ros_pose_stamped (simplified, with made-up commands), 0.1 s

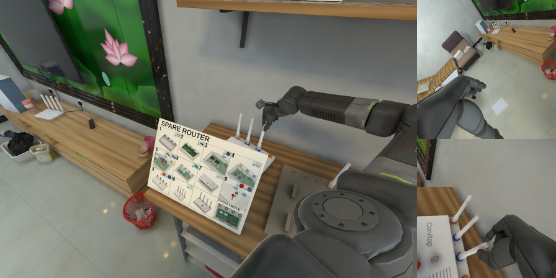R 376 -649 179, 3 -1 -100, 80 -60 3, 6, tips 19 32 124, 16 61 125, 6 45 70, -10 42 62, -22 40 57. L 295 417 426, 0 0 -100, -98 -17 0, 96, tips 15 12 123, 21 -106 124, 4 -106 125, -13 -107 122, -28 -104 102. Base. Head -39 40. Camera 65 -55 639, 58 -48 -66, -63 -77 1
right_pose: {position: {x: 0.3755, y: -0.6489, z: 0.1794}, orientation: {x: 0.896, y: 0.444, z: 0.012, w: 0.013}}
right_gripper: {position: 0.0060}
right_thumb: {thumb_x: 0.0185, thumb_y: 0.0320, thumb_z: 0.1244}
right_index: {index_x: 0.0158, index_y: 0.0607, index_z: 0.1254}
right_middle: {middle_x: 0.0065, middle_y: 0.0453, middle_z: 0.0696}
right_ring: {ring_x: -0.0098, ring_y: 0.0420, ring_z: 0.0623}
right_little: {little_x: -0.0218, little_y: 0.0404, little_z: 0.0567}
left_pose: {position: {x: 0.2953, y: 0.4173, z: 0.4257}, orientation: {x: -0.766, y: 0.643, z: -0.002, w: 0.001}}
left_gripper: {position: 0.0960}
left_thumb: {thumb_x: 0.0151, thumb_y: 0.0120, thumb_z: 0.1231}
left_index: {index_x: 0.0211, index_y: -0.1057, index_z: 0.1242}
left_middle: {middle_x: 0.0040, middle_y: -0.1062, middle_z: 0.1253}
left_ring: {ring_x: -0.0125, ring_y: -0.1069, ring_z: 0.1215}
left_little: {little_x: -0.0281, little_y: -0.1044, little_z: 0.1022}
base: {forward: 0.0000, left: 0.0000, turn_left: 0.000}
head: {pan: -0.686, tilt: 0.700}

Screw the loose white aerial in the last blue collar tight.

right_pose: {position: {x: 0.3756, y: -0.6490, z: 0.1794}, orientation: {x: 0.896, y: 0.444, z: 0.012, w: 0.013}}
right_gripper: {position: 0.0071}
right_thumb: {thumb_x: 0.0098, thumb_y: 0.0320, thumb_z: 0.1244}
right_index: {index_x: 0.0233, index_y: 0.0606, index_z: 0.1255}
right_middle: {middle_x: 0.0064, middle_y: 0.0452, middle_z: 0.0696}
right_ring: {ring_x: -0.0098, ring_y: 0.0420, ring_z: 0.0619}
right_little: {little_x: -0.0215, little_y: 0.0405, little_z: 0.0562}
left_pose: {position: {x: 0.2954, y: 0.4171, z: 0.4256}, orientation: {x: -0.766, y: 0.643, z: -0.002, w: 0.000}}
base: {forward: -0.0001, left: -0.0001, turn_left: 0.000}
